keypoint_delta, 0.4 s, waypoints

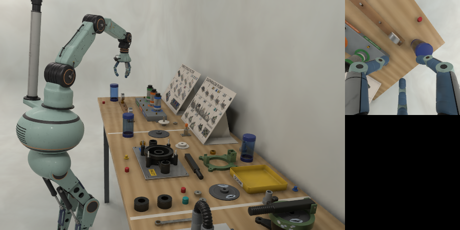R -313 446 2284, -2 100 -1, -49 0 87, 67, tips 0 -42 147, 36 21 146, -36 20 147. Base. Camera 641, 2 30 95, 100 -5 0

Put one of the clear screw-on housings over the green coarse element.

R437524524524499509482500489t500500500i500500500m500500500
